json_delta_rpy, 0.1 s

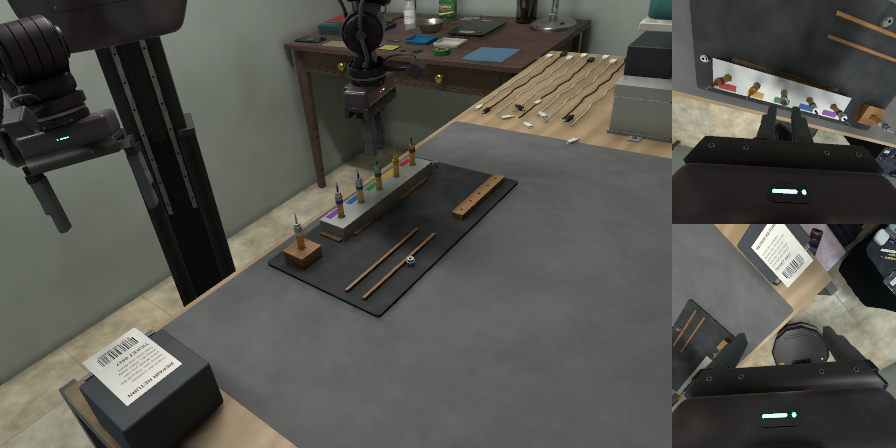R 460 -53 220, 16 7 -99, -16 -98 -10, 110. L 287 391 127, 0 0 -100, 66 -75 0, 21. Base. Camera 1133 91 539, -82 20 -54, 31 94 -13

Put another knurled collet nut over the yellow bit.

{"left": {"position": {"x": -0.7, "y": 1.9, "z": 1.5}, "rotation": {"roll": 0.2, "pitch": -0.1, "yaw": 1.8}}}
